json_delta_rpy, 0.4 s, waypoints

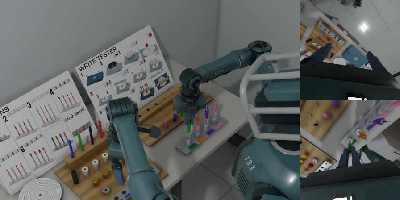R 360 -316 984, 0 0 -100, -88 -48 0, 11. L 453 110 1203, 0 0 -100, 0 100 0, 110. Base. Camera 144 819 2134, 23 -71 -67, -96 -27 -4

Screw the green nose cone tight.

{"right": {"position": {"x": -0.1, "y": -0.2, "z": 0.0}, "rotation": {"roll": 0.0, "pitch": 0.0, "yaw": -17.0}, "grip": 0.06}, "left": {"position": {"x": 0.1, "y": 0.2, "z": 0.2}}}
